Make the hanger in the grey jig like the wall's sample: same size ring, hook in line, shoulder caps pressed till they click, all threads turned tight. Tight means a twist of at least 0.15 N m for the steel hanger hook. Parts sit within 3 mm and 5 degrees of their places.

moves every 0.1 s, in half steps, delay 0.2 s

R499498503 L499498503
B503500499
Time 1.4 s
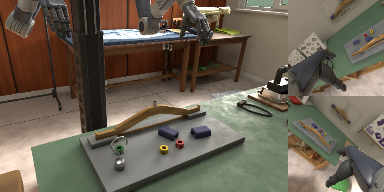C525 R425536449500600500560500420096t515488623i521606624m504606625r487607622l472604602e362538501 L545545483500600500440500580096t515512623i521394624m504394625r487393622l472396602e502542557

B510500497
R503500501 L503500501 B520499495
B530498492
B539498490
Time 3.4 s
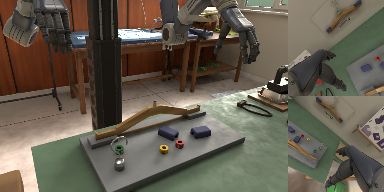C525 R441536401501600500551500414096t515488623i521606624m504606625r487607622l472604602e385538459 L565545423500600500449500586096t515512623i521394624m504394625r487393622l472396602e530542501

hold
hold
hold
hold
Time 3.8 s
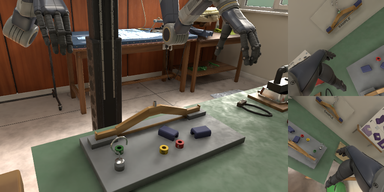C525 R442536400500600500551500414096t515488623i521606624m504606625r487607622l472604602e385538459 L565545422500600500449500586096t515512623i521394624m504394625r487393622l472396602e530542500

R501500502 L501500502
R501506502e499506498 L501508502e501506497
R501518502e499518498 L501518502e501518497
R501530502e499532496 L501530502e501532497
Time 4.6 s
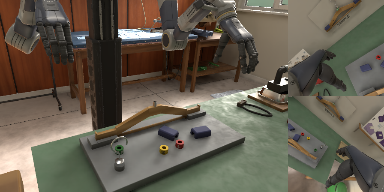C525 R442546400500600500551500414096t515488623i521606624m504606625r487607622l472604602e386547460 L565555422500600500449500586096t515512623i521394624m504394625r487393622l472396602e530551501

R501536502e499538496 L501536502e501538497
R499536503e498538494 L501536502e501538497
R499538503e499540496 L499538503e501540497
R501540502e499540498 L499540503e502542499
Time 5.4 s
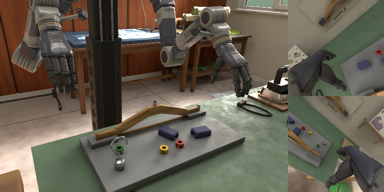C525 R442564401500600500551500414096t515488623i521606624m504606625r487607622l472604602e386566460 L565573422500600500449500586096t515512623i521394624m504394625r487393622l472396602e530569501

R501542502e501540497 L499540503e500540500
R501540502e499540498 L501538502e501540497
R499532503e497536491 L501534502e503538495
R499522503e492528484 L501524502e504532492
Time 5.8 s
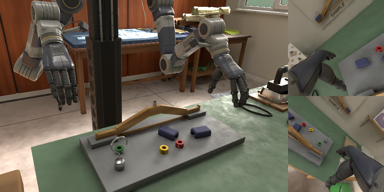C525 R442572401500600500551500414096t515488623i521606624m504606625r487607622l472604602e386572460 L565581422500600500449500586096t515512623i521394624m504394625r487393622l472396602e529576501

R501512502e496514489 L499510503e503518495
hold
hold
hold
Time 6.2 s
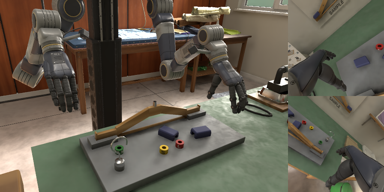C525 R442577400500600500551500414096t515488623i521606624m504606625r487607622l472604602e385578458 L565586422500600500449500586096t515512623i521394624m504394625r487393622l472396602e530583500

hold
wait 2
L501500502i501500500r500513502l500503502
Li502500500m501500500r501546492l502524507
Li502500500m502500500r502561468l506556494
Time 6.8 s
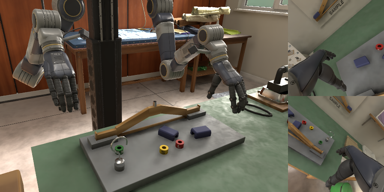C525 R442577400500600500551500414096t515488623i521606624m504606625r487607622l472604602e385578459 L565586422500600500449500586096t515512623i521394624m504394625r487393622l472396602e530583500

Lr502549450l507561465
Lr502521458l504537454
Ll501509465
Ll500500488
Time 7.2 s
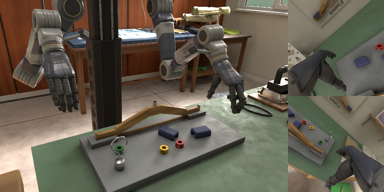C525 R442577400500600500551500414096t515488623i521606624m504606625r487607622l472604602e385578459 L565586422500600500449500586096t515512623i523394624m506394625r489456591l477452596e530583500

Rt500501501i500499501m500498500r500498500l500499501 Lr500500495l501499495
R504500501500496500500t500510501i500490501m500490500r500490500l500493504
R510504499500490500500t500512501i500487501m500488500r500488500l500492504 Lr500499497
R521510493500480500500t500515501i500487500m500488500r500488500l501492504
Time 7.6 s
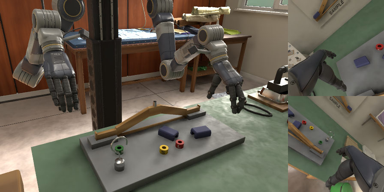C525 R442577400500600500552500414096t515489623i521604625m504605625r487605622l472603603e385578458 L565586422500600500449500586096t515512623i523394624m506394625r490460568l479461561e530583500

R532516489500468500500t500513500i500488500m500488500r500488500l501491503
R543522484500458500500t500512500i500488500m500488500r500488500l500492503
R551526481497452499500t500512500i500488500m500488500r500488500l500490502
R554526480497450499500t500511500i500490500m500488500r500489500l500487501
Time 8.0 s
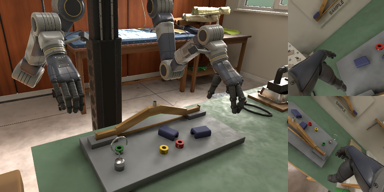C525 R446579399500600501564501423070t515505625i521589625m504591625r488591622l473594607e385578456 L565586422500600500449500586096t515512623i523394624m506394625r490460567l479461560e530583500

R554526480500448500500t500506500i500498500m500499500r500494500l500492500
R554526480500448500500t500498500i500499500m500499500r500499500
R554528480499448498500t500500499i500498500m500499500r500498500l500498500e512474448
R554528480499448498500t501515498i500490499m500493499l500498500e517472444
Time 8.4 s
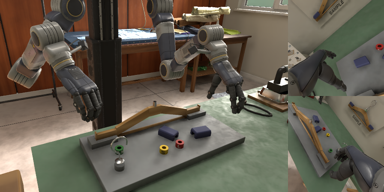C525 R459586393499600501590501456045t515518624i521577625m504579625r488577622l472579609e387573445 L565586422500600500449500586096t515512623i523394624m506394625r490460567l479461560e530583500

R554526480497450499500t500503500i500498500m500496500
R553526481497450499500t501511498i500494499m500496499
R551526481499450498500t499494501i500504500m500501500
R545524483499456498500
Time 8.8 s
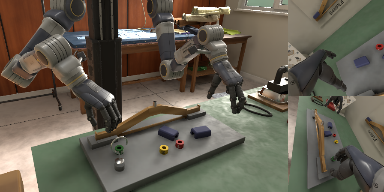C525 R470591389500600500599500489032t516525623i521571625m504574625r488575622l472577609e390568435 L565586422500600500449500586096t515512623i523394624m506394625r490460567l479461560e530583500

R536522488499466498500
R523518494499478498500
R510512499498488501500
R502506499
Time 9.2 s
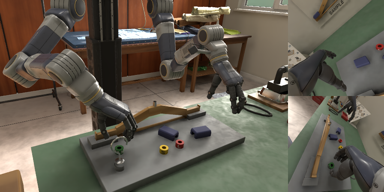C525 R480597385500600501598500522040t515520624i521574625m504575625r488575622l472577609e399564425 L565586422500600500449500586096t515512623i523394624m506394625r490460567l479461560e530583500

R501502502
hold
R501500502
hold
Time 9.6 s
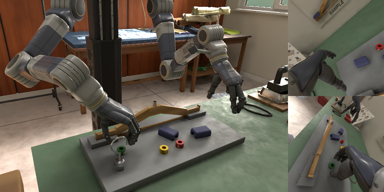C525 R481599384500600500596500527040t515519624i521574625m504575625r488575622l472577609e401563424 L565586422500600500449500586096t515512623i523394624m506394625r490460567l479461560e530583500

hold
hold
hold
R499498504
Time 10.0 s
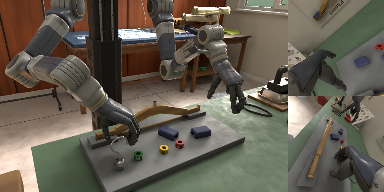C525 R481599384500600500596500527040t515519624i521574625m504575625r488575622l472577609e402563424 L565586422500600500449500586096t515512623i523394624m506394625r490460567l479461560e530583500

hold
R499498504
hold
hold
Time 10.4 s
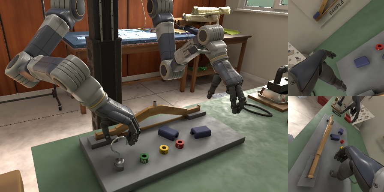C525 R481599384500600500596500527040t515519624i521574625m504575625r488575622l472577609e401563424 L565586422500600500449500586096t515512623i523394624m506394625r490460567l479461560e530583500

R506498500500506500500
R515498495500512500500
R530498488499522498500
R541498482499532498500e515498493
R553498481500542500500e522496489
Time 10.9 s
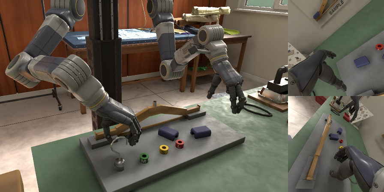C525 R483599383500600500597500523040t515519624i521574625m504575625r488575622l472577609e402563424 L565586422500600500449500586096t515512623i523394624m506394625r490460567l479461560e530583500

R558500477498546501500e528498489
R553506481498540501500
R541512484497534499500
R527522491499524498500
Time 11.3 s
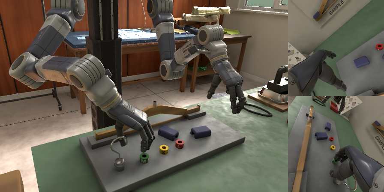C525 R495599378500600500599500490040t515519624i521574625m504575625r488575622l472577609e408563421 L565586422500600500449500586096t515512623i523394624m506394625r490460567l479461560e530583500

R513528496500512500500
R506526498
R503522501
R501514502
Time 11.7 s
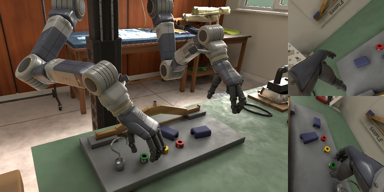C525 R500604375500600500597500475040t515519624i521575625m504575625r488575622l472577609e411565422 L565586422500600500449500586096t515512623i523394624m506394625r490460567l479461560e530583500

R499506503
R499502503
hold
hold
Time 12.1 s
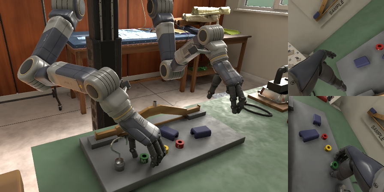C525 R500607375500600500597500476040t515519624i521575625m504575625r488575622l472577609e411566423 L565586422500600500449500586096t515512623i523394624m506394625r490460567l479461560e530583500

hold
Rt500506500i500496501m500496501r500495500l500496500
hold
Ri500495500m500495500r500495500l500496500
Rt500504500i500493500m500494500r500495500l500495500
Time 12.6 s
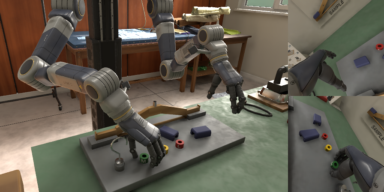C525 R500608375500600500597500476036t515522624i521573626m504573626r488573622l472575609e411566423 L565586422500600500449500586096t515512623i523394624m506394625r490460567l479461560e530583500

Rt500504500i500494500m500494500r500495500l500495500
Rt500504500i500494500m500495500r500495500l500495500
Rt500504500i500494500m500494500r500495500l500495500
Rt500504500i500494500m500494500r500495500l500494500
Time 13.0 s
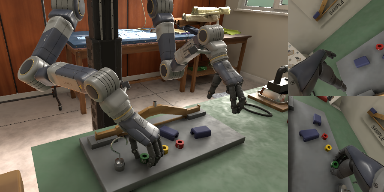C525 R500607375500600500597500476022t515528625i521565626m504565626r488566622l472569609e411566423 L565586422500600500449500586096t515512623i523394624m506394625r490460567l479461560e530583500

Rt500499500i500499500m500497500r500495500l500494500
Rt501509497i500495498m500499498r500494500l500494500
R499498503500502500500t502518495i499492497m500497498
Rt502524492i499489496m500495497
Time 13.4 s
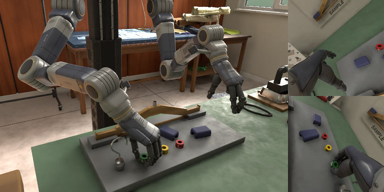C525 R500607375500600500597500476020t515527625i521562626m504562626r488560622l472562609e411566423 L565586422500600500449500586096t515512623i523394624m506394625r490460567l479461560e530583500

R501496502t502521493i499488496
R501490502i500487495m501493497r500499500l501498500
R500478506i500486495m501492497
R501466516500504500500
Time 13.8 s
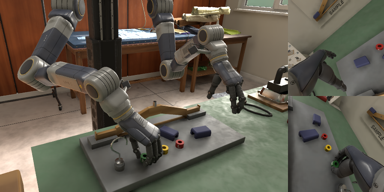C525 R500607375500600500597500475017t515531624i521562626m504564625r488556622l472559609e411566423 L565586422500600500449500586096t515512623i523394624m506394625r490460567l479461560e530583500

R504456530500510500500e491494497
R508448550498518501500e490498501
R513446571498524501500e496504506
R516448585500528500500
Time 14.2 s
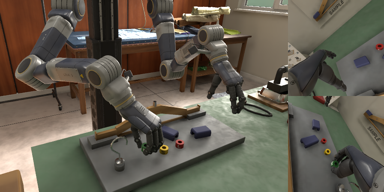C525 R501599380500600500595500470016t515531624i522562625m504563625r488556622l473557609e410565423 L565586422500600500449500586096t515512623i523394624m506394625r490460567l479461560e530583500

R516448594502532499500
R517448596503534501500
R516450594501532502500
R516456587500530500500
